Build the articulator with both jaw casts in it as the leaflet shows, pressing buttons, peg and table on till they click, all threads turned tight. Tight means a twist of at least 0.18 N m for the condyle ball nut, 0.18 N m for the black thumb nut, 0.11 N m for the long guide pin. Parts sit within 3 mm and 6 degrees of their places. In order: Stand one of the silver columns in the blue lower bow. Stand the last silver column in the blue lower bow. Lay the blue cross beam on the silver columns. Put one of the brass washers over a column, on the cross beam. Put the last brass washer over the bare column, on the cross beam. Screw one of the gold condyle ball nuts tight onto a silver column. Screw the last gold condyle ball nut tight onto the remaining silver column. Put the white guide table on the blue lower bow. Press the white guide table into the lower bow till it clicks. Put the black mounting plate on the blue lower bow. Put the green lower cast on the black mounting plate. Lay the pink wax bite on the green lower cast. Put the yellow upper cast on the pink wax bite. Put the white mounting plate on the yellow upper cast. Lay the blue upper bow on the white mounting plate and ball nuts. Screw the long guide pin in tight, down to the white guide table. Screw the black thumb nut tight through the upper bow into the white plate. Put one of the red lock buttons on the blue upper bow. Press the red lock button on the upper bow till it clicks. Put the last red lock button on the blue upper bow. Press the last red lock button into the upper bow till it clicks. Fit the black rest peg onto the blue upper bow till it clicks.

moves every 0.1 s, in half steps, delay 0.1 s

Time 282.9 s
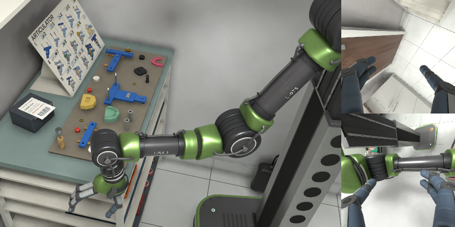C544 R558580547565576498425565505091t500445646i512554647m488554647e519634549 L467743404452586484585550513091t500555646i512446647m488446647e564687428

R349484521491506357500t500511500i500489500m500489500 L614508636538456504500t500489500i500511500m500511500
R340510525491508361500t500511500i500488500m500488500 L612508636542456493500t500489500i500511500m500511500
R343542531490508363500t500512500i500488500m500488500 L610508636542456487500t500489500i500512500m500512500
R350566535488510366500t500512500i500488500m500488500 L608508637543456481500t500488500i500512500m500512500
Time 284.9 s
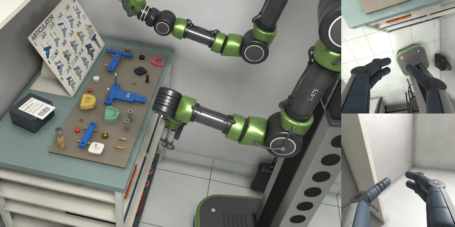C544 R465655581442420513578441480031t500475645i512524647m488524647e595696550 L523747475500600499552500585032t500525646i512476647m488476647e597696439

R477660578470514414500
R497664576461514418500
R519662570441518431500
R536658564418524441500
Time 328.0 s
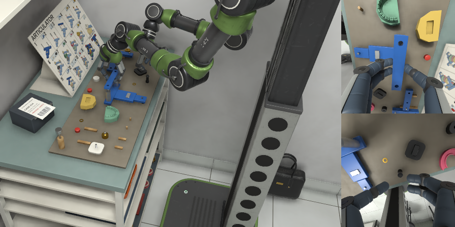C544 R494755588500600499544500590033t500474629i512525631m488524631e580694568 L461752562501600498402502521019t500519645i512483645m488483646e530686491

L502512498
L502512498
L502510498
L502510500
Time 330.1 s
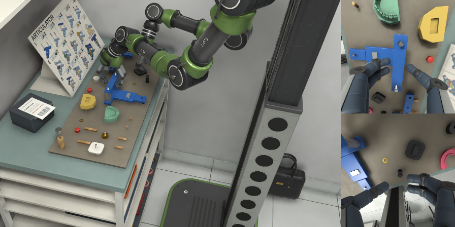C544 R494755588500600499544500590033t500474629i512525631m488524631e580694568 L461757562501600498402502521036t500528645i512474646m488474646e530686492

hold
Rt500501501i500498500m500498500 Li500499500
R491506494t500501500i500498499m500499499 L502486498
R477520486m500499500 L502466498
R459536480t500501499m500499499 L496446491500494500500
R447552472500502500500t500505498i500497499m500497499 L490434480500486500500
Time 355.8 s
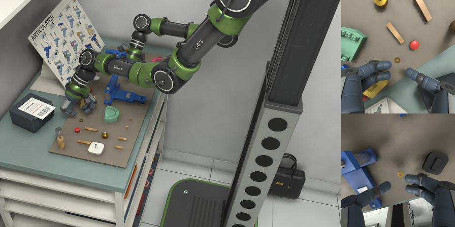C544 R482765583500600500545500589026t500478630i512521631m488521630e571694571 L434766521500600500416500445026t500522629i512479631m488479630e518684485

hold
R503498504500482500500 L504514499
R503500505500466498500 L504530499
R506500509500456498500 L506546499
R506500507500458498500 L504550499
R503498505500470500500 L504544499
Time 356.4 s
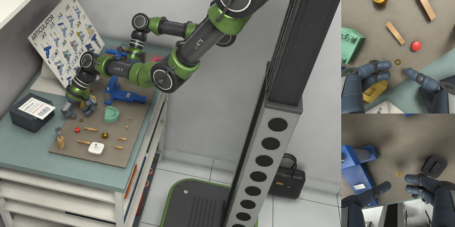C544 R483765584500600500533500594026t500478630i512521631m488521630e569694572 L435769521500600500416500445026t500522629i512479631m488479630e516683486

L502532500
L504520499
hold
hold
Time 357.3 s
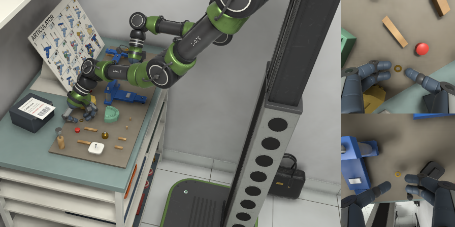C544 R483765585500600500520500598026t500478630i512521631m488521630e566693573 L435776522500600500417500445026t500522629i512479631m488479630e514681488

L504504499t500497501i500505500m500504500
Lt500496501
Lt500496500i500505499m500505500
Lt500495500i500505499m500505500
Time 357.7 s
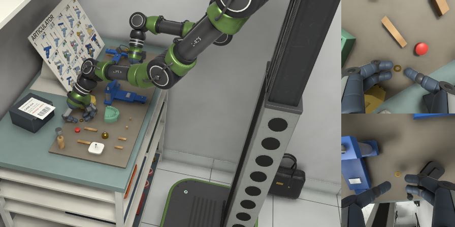C544 R483765585500600500520500598026t500478630i512521631m488521630e566693573 L434776521499600500416500445021t500521629i512483631m488482630e514681488

Lt500495500i500505500m500505500
Li500505500m500505500
L506504501t500496500i500505500m500505500
Lt500496500i500505500m500505500
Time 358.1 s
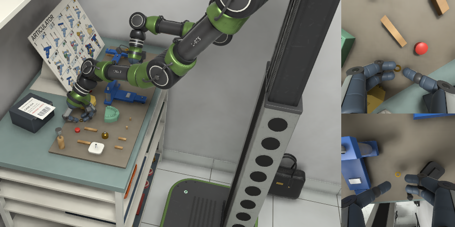C544 R483765585500600500520500598026t500478630i512521631m488521630e566693573 L434776522499600500416500446012t500517629i512488631m488488630e514681488

Lt500496500i500505500m500505500
Lt500496500i500505500m500505500
Lt500496501i500504500m500505500
Lt500496501
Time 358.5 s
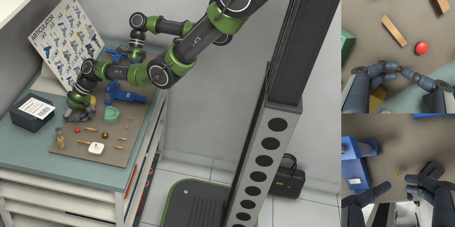C544 R483765585500600500520500598026t500478630i512521631m488521630e566693573 L434776522500600500416500446003t500514629i512494631m488493630e514681488

Lt500496501
Lt500500499m500501499
Lt500498498i500502498m500502498
Lt500497498i500503498
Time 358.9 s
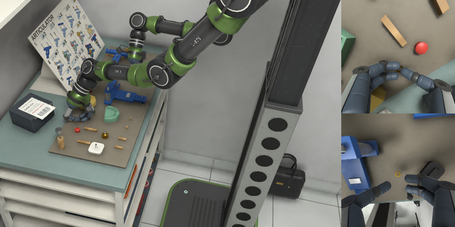C544 R483765585500600500520500598026t500478630i512521631m488521630e566693573 L434776522500600500416500446001t500513629i512495631m488495631e514681488

Lm500502499
hold
hold
L506494499
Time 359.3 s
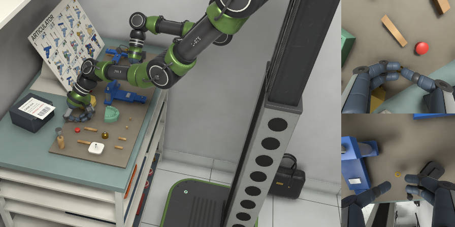C544 R483765585500600500520500598026t500478630i512521631m488521630e566693573 L434776522500600500416500446001t500514629i512495630m488495630e514681488

L506484499
L507466503500496498500
L510446508500490498500
L521426524500478500500
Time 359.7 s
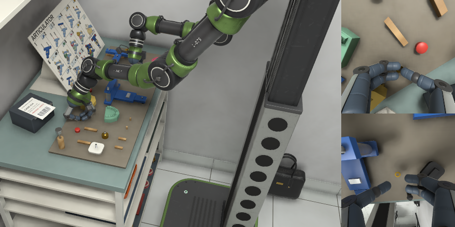C544 R483765585500600500520500598026t500478630i512521631m488521630e566693573 L435773522500600500417500445001t500513629i512496630m488495631e515682487

L535412542500468500500
L548410564500460500500
L559416578500454498500
L567430588500452498500
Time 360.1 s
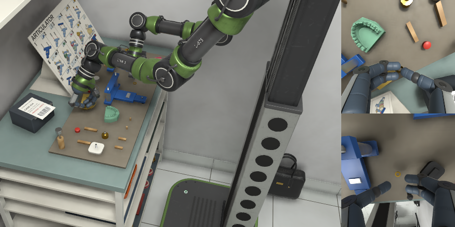C544 R483765585500600500520500598026t500478630i512521631m488521630e566693573 L440760529500600500427500431001t500513629i512496630m488495631e519683488

L571444594500452498500
L568462592500456500500
L562480583500464498500
L550494563500474498500
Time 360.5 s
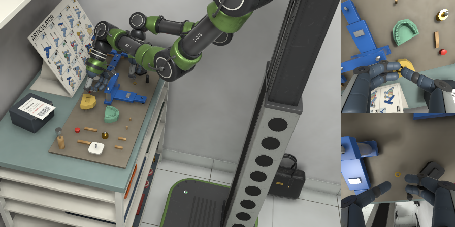C544 R483765585500600500520500598026t500478630i512521631m488521630e566693573 L450752544500600500447500415001t500513629i512496630m488495631e519681496

L536502544500484498500
L523506524
hold
hold
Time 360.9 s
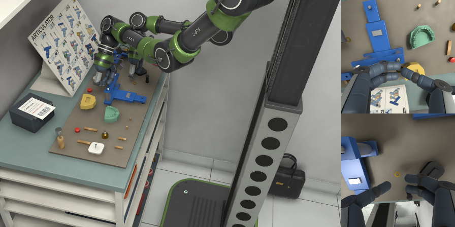C544 R483765585500600500520500598026t500478630i512521631m488521630e566693573 L456752551501600500455500411001t500513629i512496630m488495631e518677502

hold
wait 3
L509500496497498507500
L515504493492498510500
L517510492490500512500
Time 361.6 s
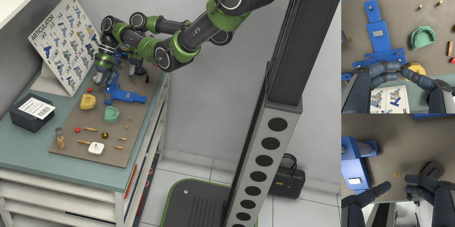C544 R483765585500600500520500598026t500478630i512521631m488521630e566693573 L456752551500600500455500411001t500513629i512496630m488495631e519677503

L513514493
L509518496
L505516497498500502500
L502512498
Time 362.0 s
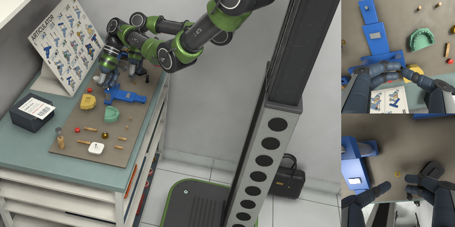C544 R483765585500600500520500598026t500478630i512521631m488521630e566693573 L458754551495600496455494411001t500513629i512496630m488495631e521678503

hold
hold
Lt500497499
Lt500498499i500501500m500502499
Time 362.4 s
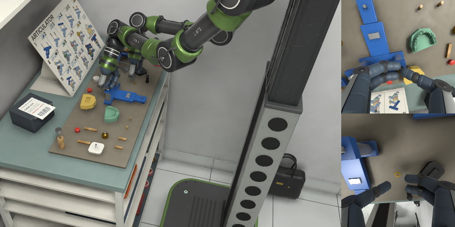C544 R483765585500600500520500598026t500478630i512521631m488521630e566693573 L458756551495600495456493411001t500513629i512496630m488495631e520677504

hold
hold
hold
R502514498 Li500499500m500501499
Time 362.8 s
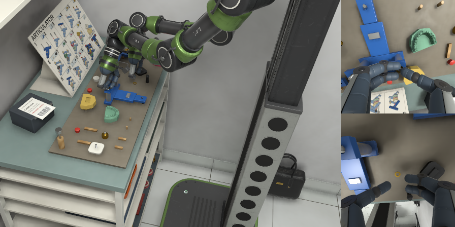C544 R483765585500600500520500598026t500478630i512521631m488521630e566693573 L458756551495600495456493411001t500513629i512496630m488495631e520677504

R502530498 Lt500501499i500495500m500496499
R502546498 Lt500504500i500489501m500490500
R502552498 L502496498t500505500i500488500m500489500
R502546498 L504486497500496500500t500504501
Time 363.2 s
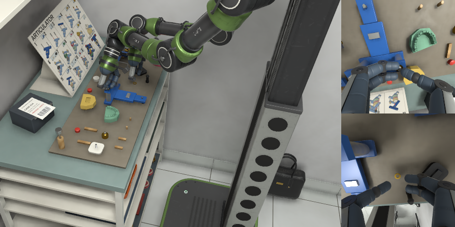C544 R483769585500600500520500598026t500478630i512521631m488521630e565693573 L458756551495600495456493411005t500514629i512492630m488492630e520677504

R504534497 L503474493502488502500
R502520498502502502500 L504468481509466506500i500498500
L505468464522440516500
L508476449543420528500
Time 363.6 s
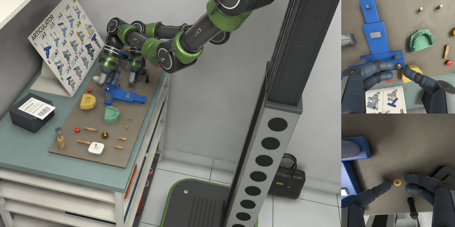C544 R483776585501600500520500598025t500478629i512521631m488521630e564693574 L458753550494600496461494408017t500518630i512483630m488483630e521678502

L508486439562406540500
L508490431569390535500
Rt500499501 L509492427570376520500
L507494425566366501500
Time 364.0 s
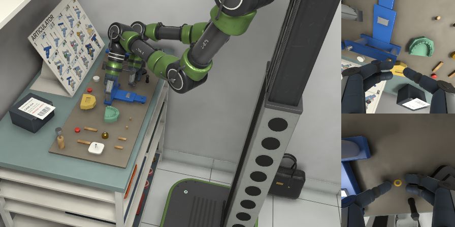C544 R483776585500600500521500598025t500479629i512521631m488521630e564693574 L459750542473595516507519402018t500518630i512483630m488483630e530688487

Rt500498502 L505500425562362483500
L503504426557360472500
L503506426554360464500
L505510427549360459500
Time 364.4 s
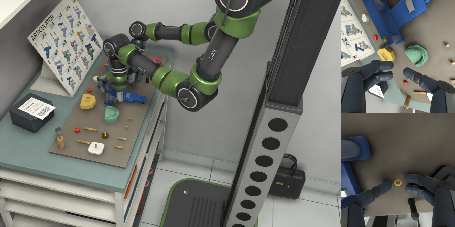C544 R483776585500600500521500598025t500479629i512521631m488521630e564693574 L459750531461589524569546444018t500518630i512483630m488483630e537692474

L504512430544358454500
Rt500497502 L504514430534358448500
L502516432523358444500
L502522432510362439500
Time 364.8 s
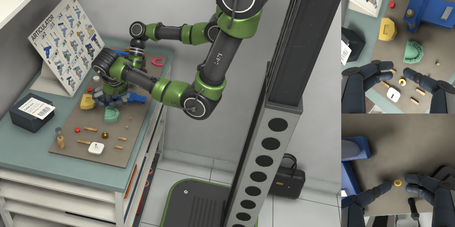C544 R483776585500600500521500598025t500479629i512521631m488521630e564693574 L460752520465592517593531521018t500518630i512483630m488483630e540693468

L501526434497366435500
L501530438495378446500
L502532442496392460500
Rt500496503 L502532453497416478500
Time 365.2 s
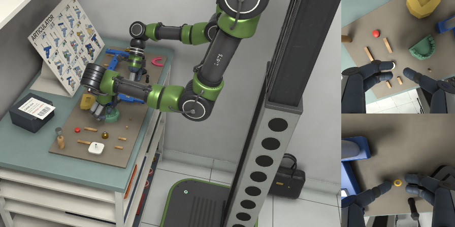C544 R483776585500600500521500598025t500479629i512521631m488521630e564693574 L460756509491600502559504581018t500518630i512483630m488483630e537692467

L504528462498440490500
L503518477499464496500
hold
hold
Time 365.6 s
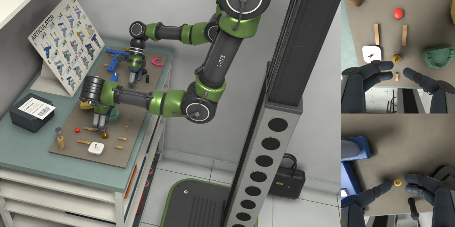C544 R483776585500600500521500598025t500479629i512521631m488521630e564693574 L461761502500600500523500597018t500518630i512483630m488483630e539693465

hold
Rt500496502
hold
Rt500495502
R502502498
R502500498t500501502i500496500m500497500
Rt500504501i500495500m500495500
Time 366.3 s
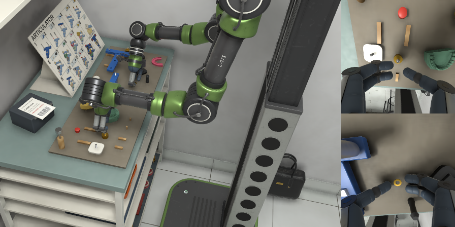C544 R483776585500600500521500598025t500478629i512521631m488521630e564693574 L461761502500600500520500598018t500518630i512483630m488483630e540693465

Rt500505500i500495500
Rt500506500i500495500m500495500
Rt500506499i500495499m500495500
Rt500505500i500495500m500495500
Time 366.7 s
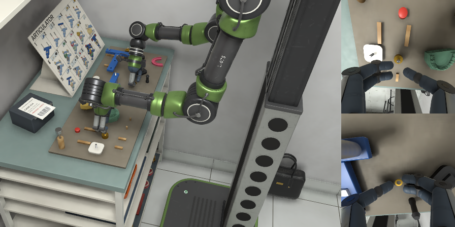C544 R483775584500600500521500598015t500483630i512515631m488515630e564693574 L460761501500600500520500598018t500518630i512483630m488483630e540693464

R502500502t500505500i500495500m500495500
Rt500505500i500495500m500495500
Rt500505500i500495500m500495500
Rt500505500i500495500m500495500
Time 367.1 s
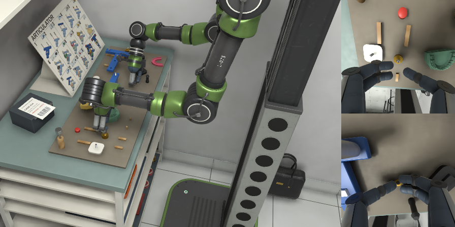C544 R483776585500600501521499598003t500489629i512509631m488510631e564693574 L461761502500600500521500598018t500518630i512483630m488483630e540693464

Rt500505500i500496500m500495500
Rt500501499i500499499m500499499
Rt500503498i500497498m500497498
Rt500503498i500497498
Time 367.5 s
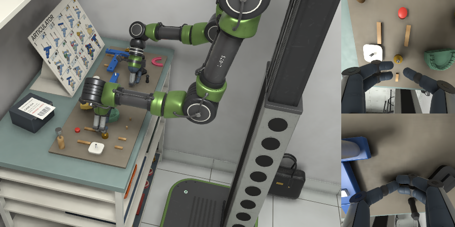C544 R483776585500600501521499598000t500493629i512505630m488506630e564693574 L461761502500600500521500598018t500518630i512483630m488483630e540693465

Ri500497499
Rm500498500
hold
Rm500499500
R502496500t500498500i500502500m500503500
R502494500t500490501i500511501m500511501
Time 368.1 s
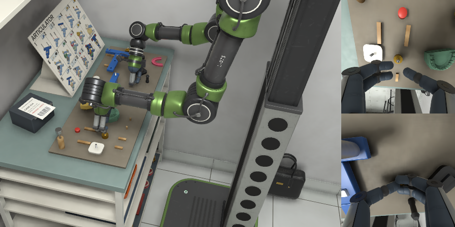C544 R483776585500600501521499598000t500495628i512504630m488504630e564693574 L461761502500600500521500598018t500518630i512483630m488483630e540693464

R503492504t500484501i500517501m500516501
R504492509t500485501i500515501m500514501
R504494509m500509500
hold
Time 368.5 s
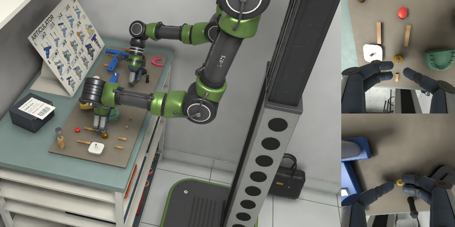C544 R483775585500600501521499598019t500481629i512517631m488517631e564693574 L461761502500600500521500598018t500518630i512483630m488483630e540693464

Rt500499500
hold
hold
R505502503500498500500
R505504505498498500500
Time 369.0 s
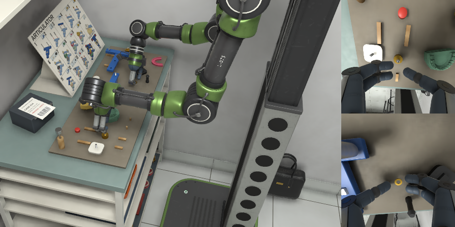C544 R483774586500600501521499598027t500477629i512521631m488521631e564693574 L461761502500600500521500598018t500518630i512483630m488483630e540693465

R505508505
R504510501
R502508500
hold
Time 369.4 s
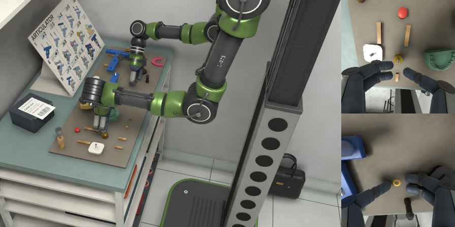C544 R484776587500600500520500598026t500478629i512521631m488521631e564693574 L461761502500600500521500598018t500518630i512483630m488483630e540693465

Rt500500501
hold
Rt500503501i500495500m500496500
Rt500504501m500495500
Ri500495500m500495500
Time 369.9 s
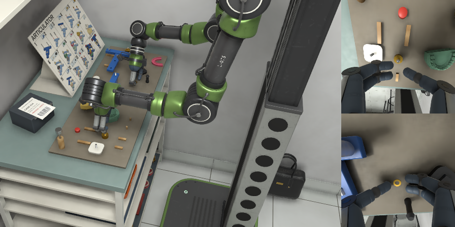C544 R484776587500600499520501598025t500478629i512520631m488521631e564693574 L461761501500600500521500598018t500518630i512483630m488483630e540693464

Rt500505500i500494499m500495500
Rt500505500i500495500m500495500
Rt500505500i500495500m500495500
Rt500505500i500495500m500495500
